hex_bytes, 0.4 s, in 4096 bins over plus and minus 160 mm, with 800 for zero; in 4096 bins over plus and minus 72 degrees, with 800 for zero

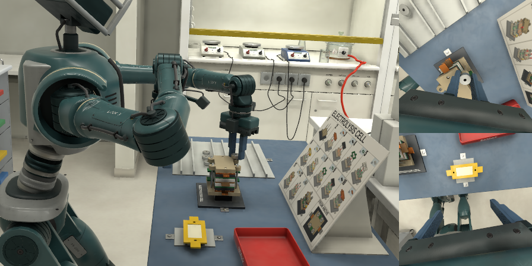R -61 402 1148, -1 100 -1, 16 0 -99, 110. L 138 494 1444, 0 100 1, 75 0 -66, 24. Base. Camera 619, 2 29 96, 100 -5 0

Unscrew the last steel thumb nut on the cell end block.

8008008008008008000008008057FF8077FD2A6FF7800800800
